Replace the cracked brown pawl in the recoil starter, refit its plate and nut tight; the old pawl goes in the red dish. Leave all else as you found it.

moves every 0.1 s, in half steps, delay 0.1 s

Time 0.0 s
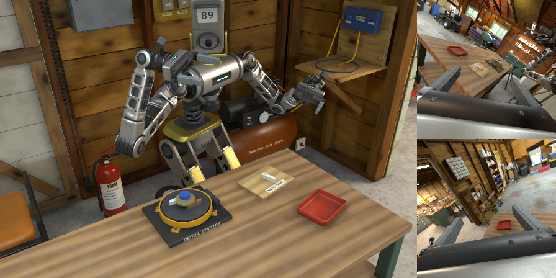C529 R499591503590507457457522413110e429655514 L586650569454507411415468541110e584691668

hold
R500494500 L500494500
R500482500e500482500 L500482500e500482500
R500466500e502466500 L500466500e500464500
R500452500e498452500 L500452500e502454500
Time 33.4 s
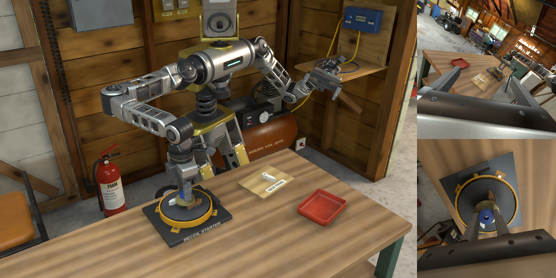C529 R477672462500600500564500423031e424614510 L597631559454507411415468541110e595672657

R500500500500388500500
R500500500500388500500
R500500500500388500500
R500500500500388500500
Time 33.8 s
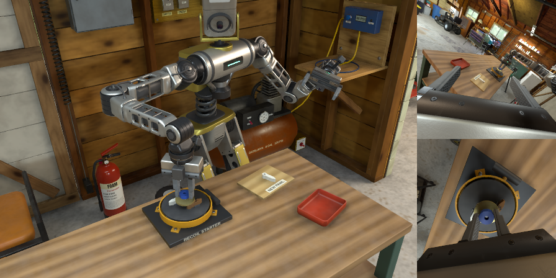C529 R477672462500600500600500495031e424614510 L597631559454507411415468541110e595672657

R500500500500394500500
R500500500500432500500
hold
hold
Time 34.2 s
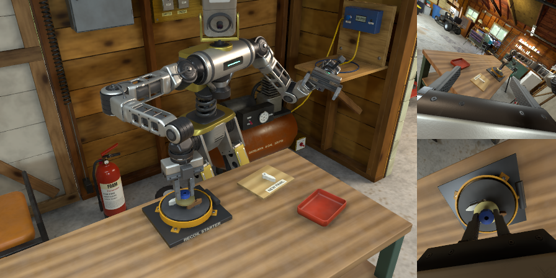C529 R477672462500600500590500544031e424614510 L597631559454507411415468541110e595672657

hold
R500500500500500500510
R500500500500500500509
hold
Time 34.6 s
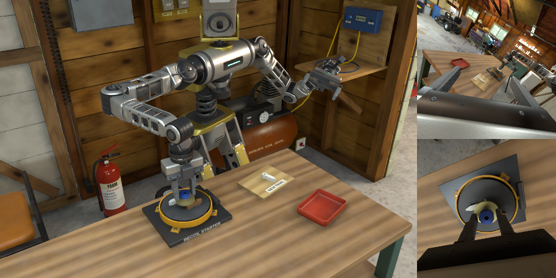C529 R477672462500600500590500544040e424614510 L597631559454507411415468541110e595672657

hold
R500500500500524500500
R500500500500568500500
R500500500500600500500
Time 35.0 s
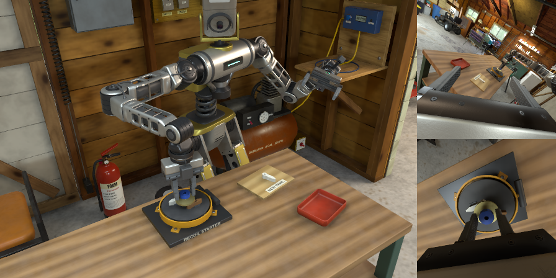C529 R477672462500600500597500523040e424614510 L597631559454507411415468541110e595672657

R500500500500612500500
R500500500500612500500
R500500500500612500500
R500500500500612500500
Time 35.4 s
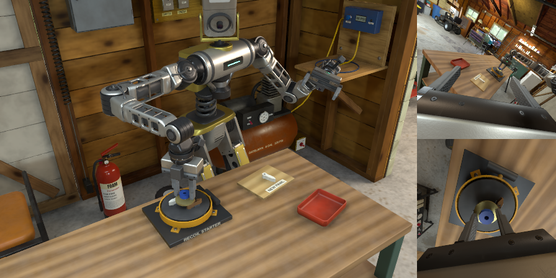C529 R477672462500600500583500444040e424614510 L597631559454507411415468541110e595672657

R500500500500612500500
R500500500500612500500
R500500500500612500500
R500500500498612500500
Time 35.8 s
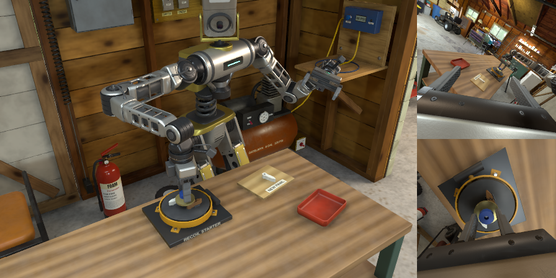C529 R477672462500600501514501401040e424614510 L597631559454507411415468541110e595672657

R500500500498612500500
R500500500500612500500
R500500500500612498500
R500500500500612500500
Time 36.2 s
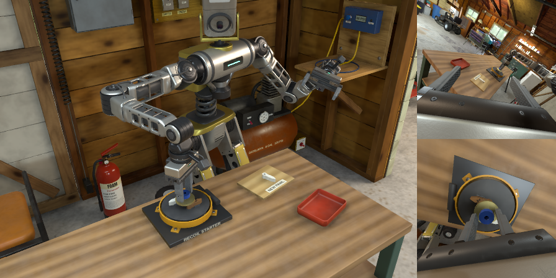C529 R477672462500600500436500423040e424613510 L597631559454507411415468541110e595672657

R500500500500612500500
R502500500500612500500
R500500500500612500500
R500500500500612500500
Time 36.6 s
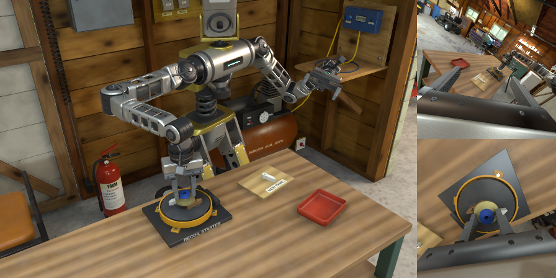C529 R477672462500600500400500495040e424613510 L597631559454507411415468541110e595672657

R500500500500612500500
R500500500500612500500
R500500500500612500500
R500500500500612500500
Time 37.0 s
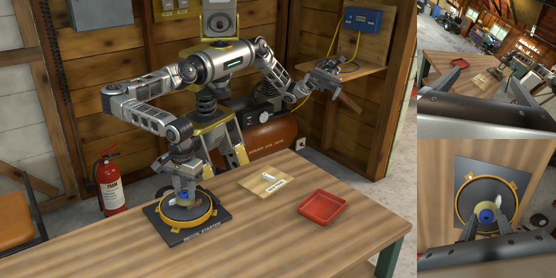C529 R477672462500600500429500570040e424613510 L597631559454507411415468541110e595672657

R500500500500612500500
R500500500500612500500
R500500500500612500500
R500500500500586500500
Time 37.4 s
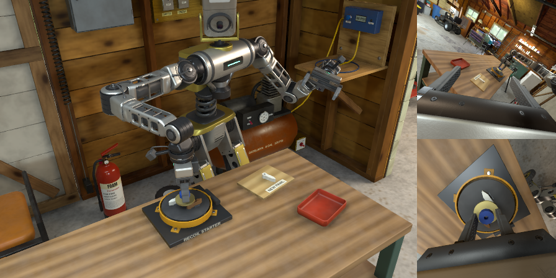C529 R477672462500600500504500600040e424613510 L597631559454507411415468541110e595672657

R500500500500542500500
hold
hold
R500500500500500500486
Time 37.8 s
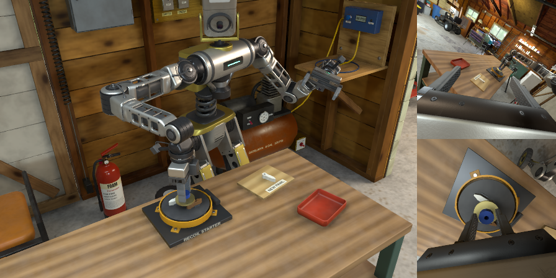C529 R477672462500600500523500597040e424613510 L597631559454507411415468541110e595672657

hold
hold
hold
R500500500500492500495
R500500500500454500500
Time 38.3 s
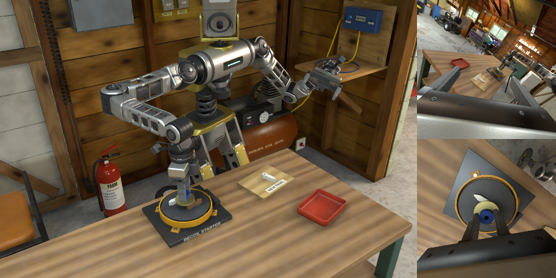C529 R477672462500600500522500597030e424613510 L597631559454507411415468541110e595672657

R500500500500412500500
R500500500500392500500
R500500500500388500500
R500500500500388500500
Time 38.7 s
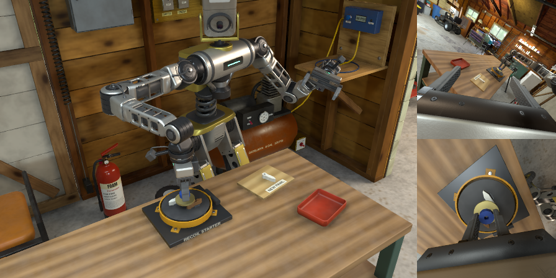C529 R477672462500600500460500592030e424613510 L597631559454507411415468541110e595672657

R500500500500388500500
R500500500500388500500
R500500500500388500500
R500500500500388500500
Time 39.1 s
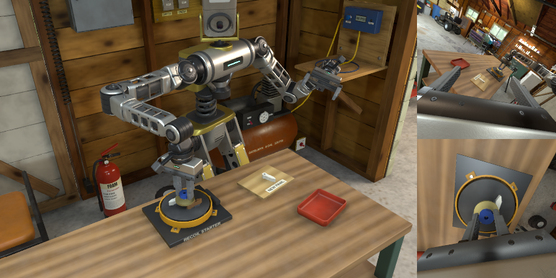C529 R477672462500600500405500532030e424613510 L597631559454507411415468541110e595672657

R500500500500388500500
R500500500500388500500
R500500500500386500500
R500500500500386500500
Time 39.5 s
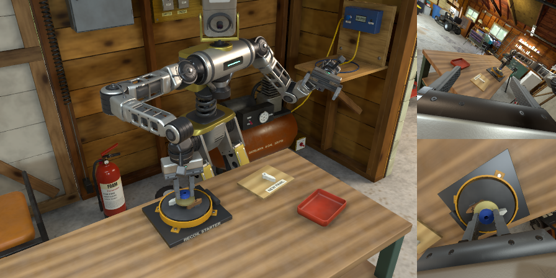C529 R477671462500600500412500452030e424613510 L597631559454507411415468541110e595672657

R500500500500388500500
R500500500500388500500
R500500500500388500500
R500500500500388500500
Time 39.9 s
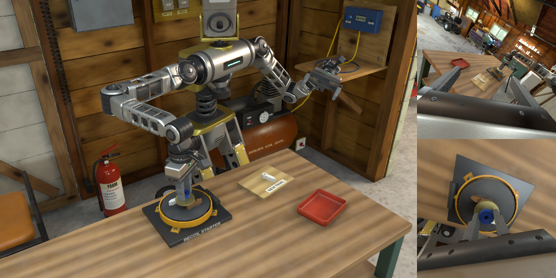C529 R477671462500600500477500403030e424613510 L597631559454507411415468541110e595672657

R500500500500388500500
R500500500500388500500
R500500500500388500500
R500500500500388500500
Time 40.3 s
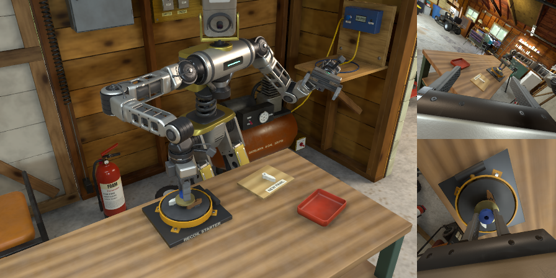C529 R477671462500600500556500417030e424614510 L597631559454507411415468541110e595672657

R500500500500388500500
R500500500500388500500
R500500500500388500500
R500500500500386500500
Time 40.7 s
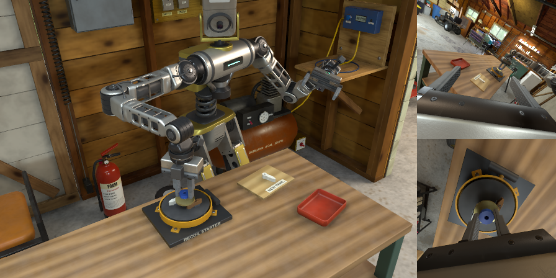C529 R477671462500600500599500485030e424613510 L597631559454507411415468541110e595672657

R500500500500394500500
R500500500500434500500
R500500500500476500500
hold
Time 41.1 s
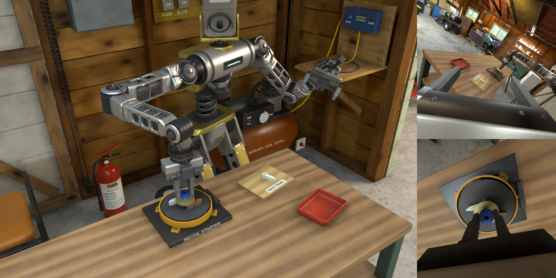C529 R477671462500600500590500545030e424613510 L597631559454507411415468541110e595672657

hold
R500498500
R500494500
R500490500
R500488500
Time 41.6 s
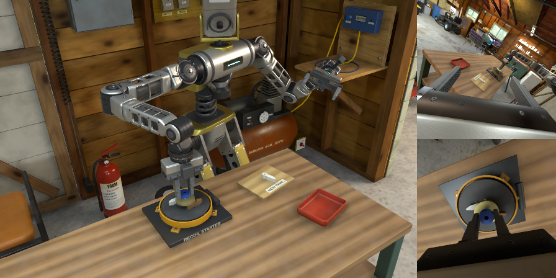C529 R477671462500600500589500545030e424613510 L597631559454507411415468541110e595672657

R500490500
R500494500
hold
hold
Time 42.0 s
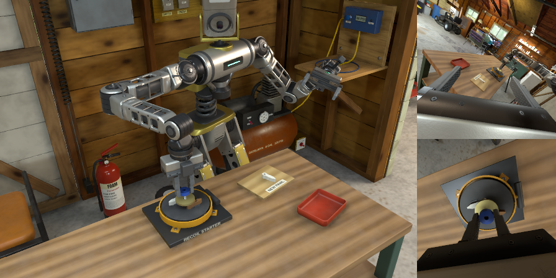C529 R477669462500600500589500545031e424613510 L597631559454507411415468541110e595672657

hold
R502482500
R504466500500504500500
R510470505500516500500
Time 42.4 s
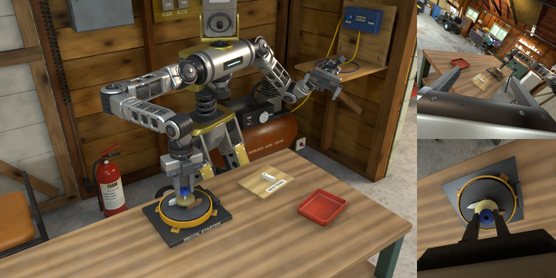C529 R477666462500600500590500544030e424613510 L597631559454507411415468541110e595672657

R515484509500526500500
R521496511500532500500
R525504512500536500500
R525506512500538500500
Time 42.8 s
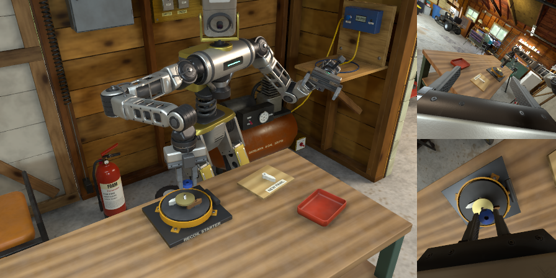C529 R481663464500600500597500526030e426616509 L597631559454507411415468541110e595672657

R523506511500538500500
R523506511500536498500
R523506511500536498500
R523506511500536500500
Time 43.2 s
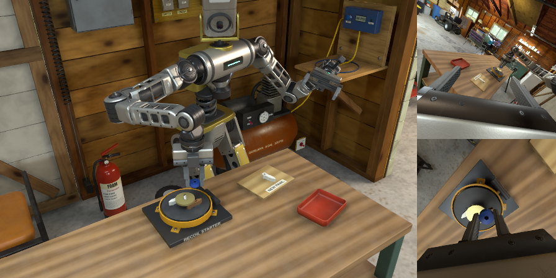C529 R486665466500600500600500498030e428620507 L597631559454507411415468541110e595672657

R525506512500536500500e515514491
R523506511500538500500
R523506511500538500500
R523506511500536500500
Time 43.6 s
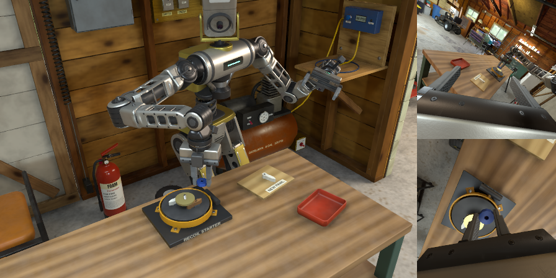C529 R491666468500600500596500470030e431623506 L597631559454507411415468541110e595672657

R525506512500536500500
R523506511500538500500
R523506511500538500500
R523506511500536500500
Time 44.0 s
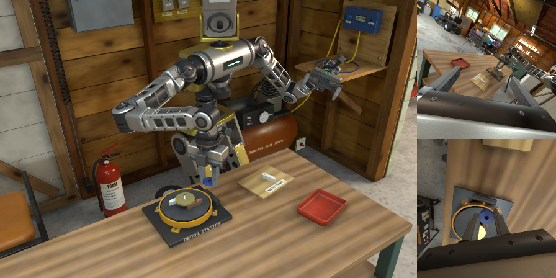C529 R496667471500600500584500445030e434627504 L597631559454507411415468541110e595672657

R523506511500536500500
R525506514500536498500
R523506511500536498500
R523506511500536500500
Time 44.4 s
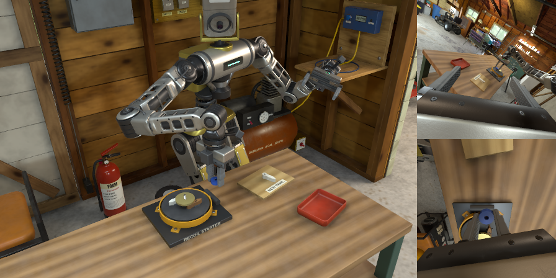C529 R502669473500600500566500425030e438630503 L597631559454507411415468541110e595672657

R523506511500538500500
R525506512500538500500
R523506511500536500500e518506493
R523506511500536500500e516500493
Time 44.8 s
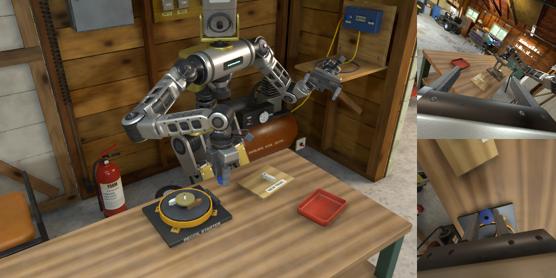C529 R507670476500600500543500410030e442633501 L597631559454507411415468541110e595672657

R523510511500536500500e514504495
R519538509500530500500
R516566507500524500500
R508574504
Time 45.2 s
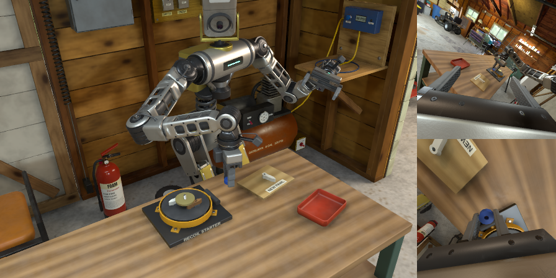C529 R511676478500600500520500402030e445636501 L597631559454507411415468541110e595672657

R502566502500504498500
R500546500
R500530500
R500514500
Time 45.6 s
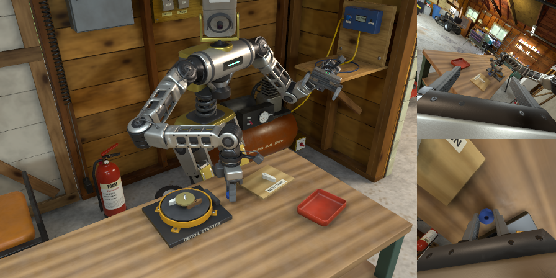C529 R512688478500600500516500401030e444639502 L597631559454507411415468541110e595672657

hold
hold
R500500500500500502518
hold
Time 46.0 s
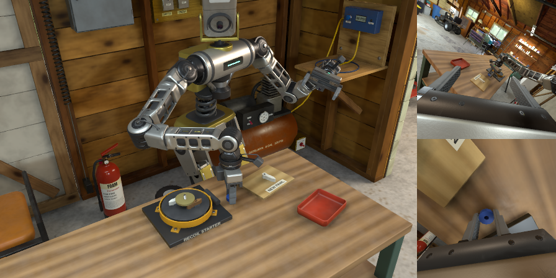C529 R512689478500600500516500401033e444639502 L597631559454507411415468541110e595672657

R500500500500500500500
hold
R500488500
R500470500
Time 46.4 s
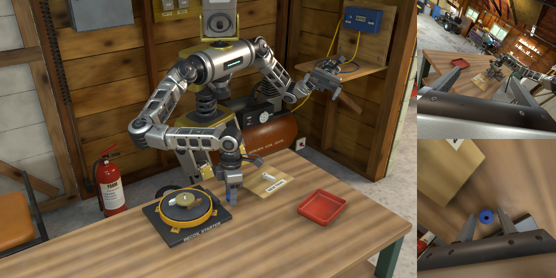C529 R512689478500600500516500401048e444639502 L597631559454507411415468541110e595672657

R500446500
R498424500500502500500
R492420496500510496500
R483434491501520492500
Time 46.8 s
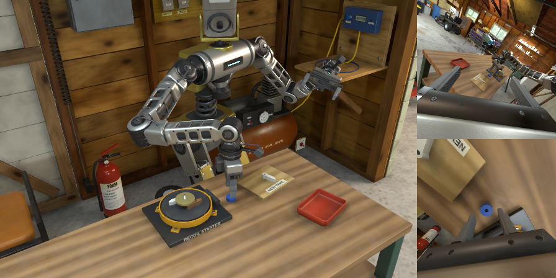C529 R512676478501600500515500401048e444634501 L597631559454507411415468541110e595672657

R473456486501530488528
R469476484501534486500
R467490484501536486500
R467494482499536486500
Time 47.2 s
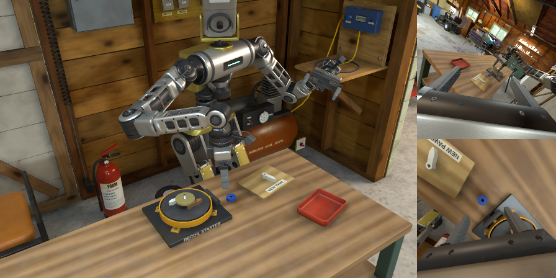C529 R506668475509600499492500400076e434627504 L597631559454507411415468541110e595672657

R469492482497536486500
R467492482497536488500
R467492482497536488500
R467492480495536486500
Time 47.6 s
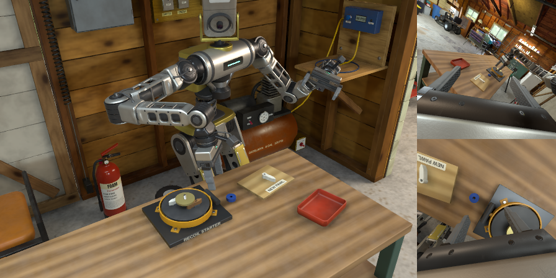C529 R499666471518598493466500406076e424614510 L597631559454507411415468541110e595672657

R465492480493536488500
R465492480493536488500
R465490480493536488500
R465490480491536489500
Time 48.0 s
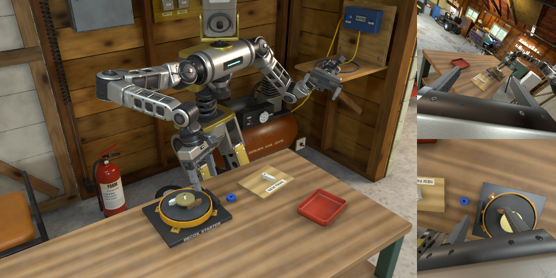C529 R491665467524595482441500419076e419599518 L597631559454507411415468541110e595672657

R465492480491536489500
R463492480491536489500
R463490480491534491500
R465490480488534493500
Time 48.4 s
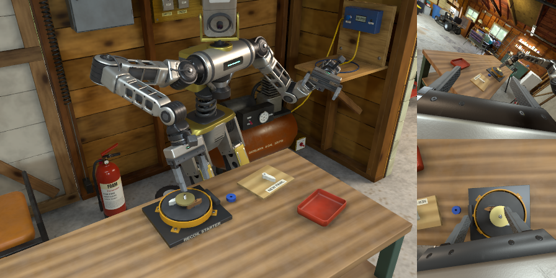C529 R483663463525592469422500438076e416591524 L597631559454507411415468541110e595672657

R471498482490530493500
R479508489494520496500
R488510493496510498500
hold
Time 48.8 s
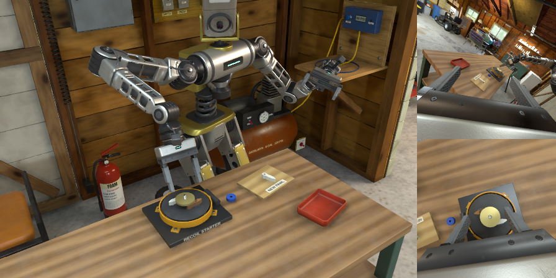C529 R478663460522589459412500453076e415588527 L597631559454507411415468541110e595672657

hold
hold
R500514500
R500528500
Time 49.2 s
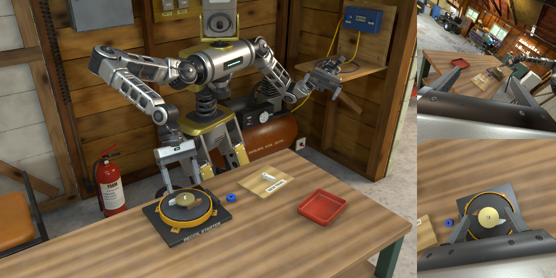C529 R478664460522588459411500454076e416588527 L597631559454507411415468541110e595672657

R500538500
R500540500
R500536502
R500526500
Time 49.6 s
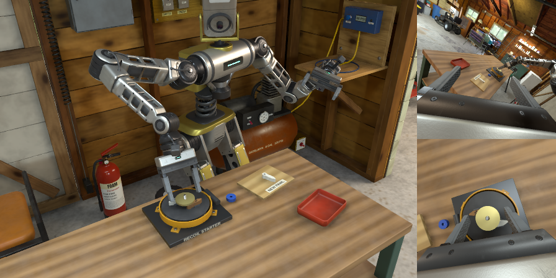C529 R478672460522589459411500454076e416591524 L597631559454507411415468541110e595672657

R500512500
hold
hold
hold
R500500500500500500475
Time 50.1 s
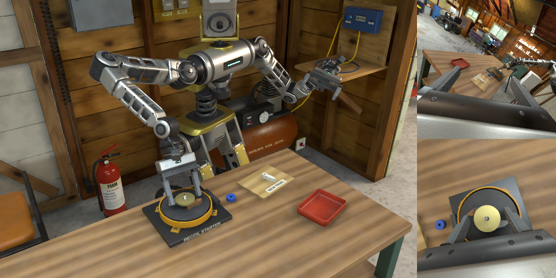C529 R478674460522588459411500454076e417591523 L597631559454507411415468541110e595672657

hold
hold
hold
R500488500
R500470500500500500492
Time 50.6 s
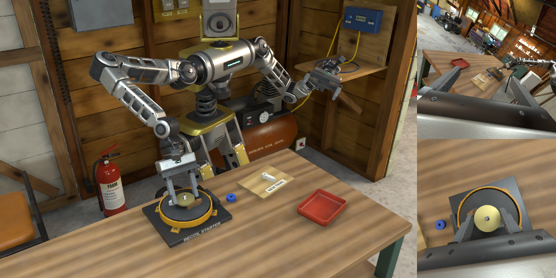C529 R478674460522589459411500454057e417591524 L597631559454507411415468541110e595672657

R492454494500504500500
R477446485500514500500
R460458471500524500500
R446488461500532500500
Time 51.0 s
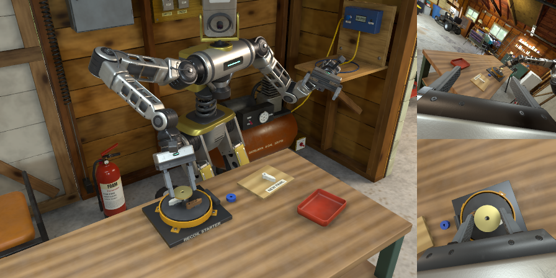C529 R474664458519589458408500460057e416587527 L597631559454507411415468541110e595672657

R437510454500536500500
R433518454500538502500
R435516454500538502500
R435516454498538500500
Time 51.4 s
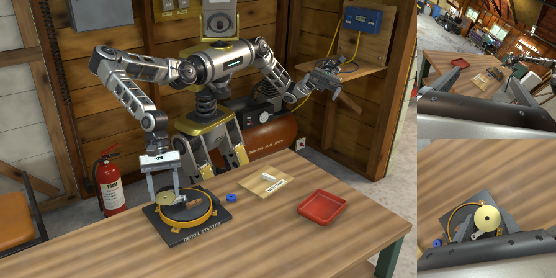C529 R461666448507589455401500486057e417588525 L597631559454507411415468541110e595672657

R433516456498538500500
R435516456500538500500
R440528460500536500500
R450556467500530500500
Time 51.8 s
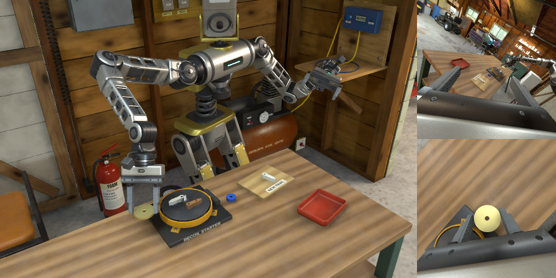C529 R447670438494589454401500514057e418593521 L597631559454507411415468541110e595672657

R465574478500520502500
R485576489
R498560498
R502540502
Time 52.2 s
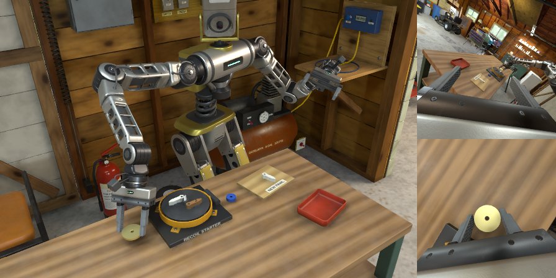C529 R440685435488589456403500526057e420602515 L597631559454507411415468541110e595672657

R502520502
hold
R500500500
hold
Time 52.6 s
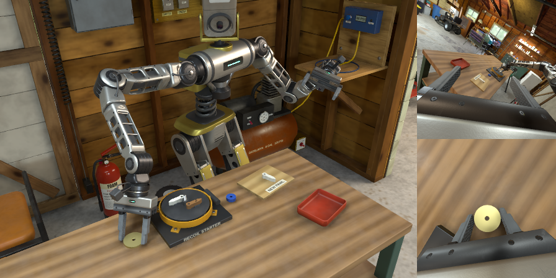C529 R441689435488589455403500526057e420603515 L597631559454507411415468541110e595672657

hold
R500500500500500500513
hold
hold
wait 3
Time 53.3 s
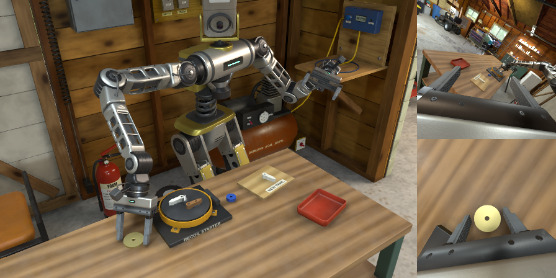C529 R441689435488589455403500526070e420603515 L597631559454507411415468541110e595672657

R500490500
R500470500
R502446502500502500500
R506426504
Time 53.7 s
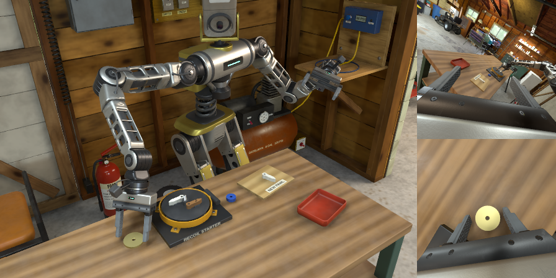C529 R441683435488589455404500526070e420600516 L597631559454507411415468541110e595672657

R519422511500510500500
R543434523500520500500e496490508
R560454534500530500460
R573474543502536498460
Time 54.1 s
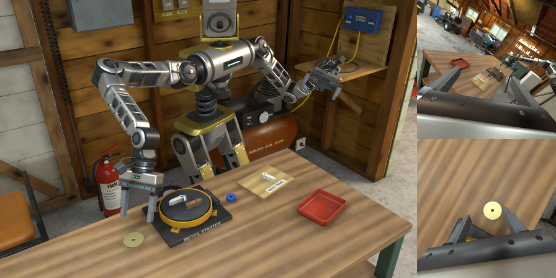C529 R449669439482589457408500539062e419596518 L597631559454507411415468541110e595672657

R577486547502538500463
R579490547502538500500
R577490547500540500500
R575490547500540500500
